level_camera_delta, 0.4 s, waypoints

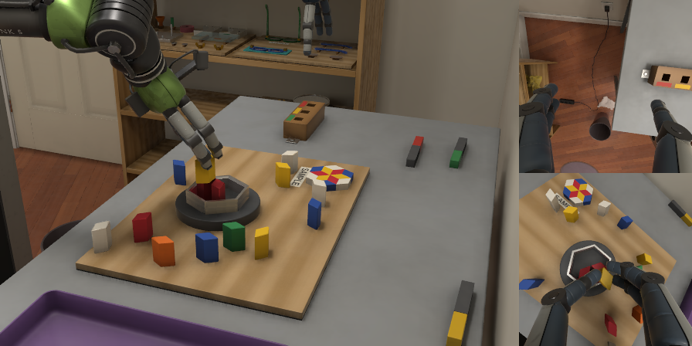R -77 371 842, 54 84 0, 39 -25 -88, 10, tips 0 -14 145, 12 10 146, -12 15 147. L 130 344 1429, 10 99 4, -34 7 -94, 126, tips 0 75 145, 12 -74 147, -12 -74 147. Camera 491, 0 43 90, 100 0 0

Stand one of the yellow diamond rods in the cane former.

R496503510500491500490t500503499i500500500m500496499 L500500500500500500500
